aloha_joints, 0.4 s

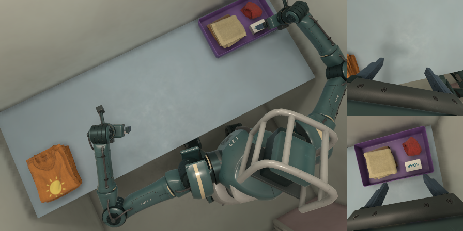R joints 77 49 -61 86 72 -90 21, 581 -298 988, 32 6 -94, 19 -98 1, 93. L joints 120 106 -98 118 93 -103 -1, 299 479 1009, 16 -5 -99, -25 -97 1, 110. Torso joints 360. Base. Camera 153 272 2061, 13 -4 -99, -27 -96 0
[2.089, 1.855, -1.703, 2.063, 1.632, -1.795, -0.017, 1.00, 1.338, 0.853, -1.061, 1.502, 1.259, -1.579, 0.364, 0.84, 0.360, 0.000, 0.000, 0.000]

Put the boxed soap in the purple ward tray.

[2.089, 1.855, -1.703, 2.063, 1.632, -1.796, -0.017, 1.00, 1.352, 0.864, -1.048, 1.575, 1.281, -1.633, 0.422, 0.84, 0.360, 0.000, 0.000, 0.000]
